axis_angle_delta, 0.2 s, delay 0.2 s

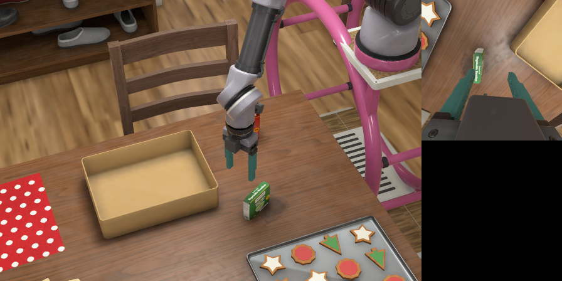R 414 -610 150, 0 1 -100, -86 -51 0, 59. Camera 1557 -1057 1454, -68 22 -70, 34 94 -3

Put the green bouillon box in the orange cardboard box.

position: 1.8 3.6 -3.7; rotation: 0.00 0.06 -1.00 1.6; gripper: 6.0
